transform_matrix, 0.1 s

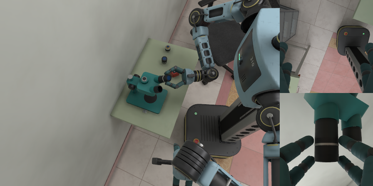R 407 -41 267, 98 18 9, -13 91 -40, 36, tips 19 -26 130, 19 26 131, -19 26 131, -19 -27 130. L 353 390 446, 0 0 -100, 0 -100 0, 112, tips 19 66 131, 19 -66 131, -19 -66 131, -19 66 131. Base. Camera 421 436 1124, 13 -41 -90, -99 -10 -10
right matrix: 0.152 -0.128 0.980 0.407 -0.382 0.907 0.178 -0.041 -0.912 -0.401 0.089 0.267; gripper: 0.036; thumb: 0.019 -0.026 0.130; index: 0.019 0.026 0.131; middle: -0.019 0.026 0.131; ring: -0.019 -0.027 0.130
left matrix: 1.000 0.000 -0.002 0.353 0.000 -1.000 -0.002 0.390 -0.002 0.002 -1.000 0.446; gripper: 0.112; thumb: 0.019 0.066 0.131; index: 0.019 -0.066 0.131; middle: -0.019 -0.066 0.131; ring: -0.019 0.066 0.131
base: 0.000 0.000 0.000

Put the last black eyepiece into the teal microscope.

right matrix: 0.152 -0.129 0.980 0.406 -0.382 0.907 0.178 -0.040 -0.912 -0.401 0.089 0.266; gripper: 0.041; thumb: 0.019 -0.029 0.131; index: 0.019 0.028 0.131; middle: -0.019 0.028 0.131
left matrix: 1.000 0.000 -0.001 0.353 0.000 -1.000 -0.001 0.390 -0.001 0.001 -1.000 0.446
